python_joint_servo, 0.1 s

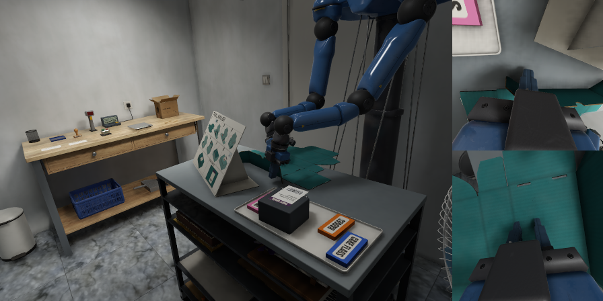R joints -2 3 85 32 -91 -94, 439 -87 20, -5 53 -85, 99 11 0, 29. L joints -15 26 61 9 -78 19, 596 43 36, 13 -19 -97, 8 -98 20, 0. Torso joints 830. Base. Camera 1144 865 500, -37 -87 -33, -90 42 -9
right.servo_j([-0.029, 0.057, 1.487, 0.556, -1.590, -1.649])
right.gripper.move(0.029)
left.servo_j([-0.259, 0.454, 1.070, 0.160, -1.355, 0.329])
left.gripper.move(0.000)
torso.move(0.830)
base.move(0.000, 0.000, 0.000)

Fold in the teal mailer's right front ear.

right.servo_j([-0.033, 0.063, 1.446, 0.543, -1.560, -1.661])
right.gripper.move(0.030)
left.servo_j([-0.220, 0.425, 1.080, 0.221, -1.415, 0.298])
torso.move(0.829)
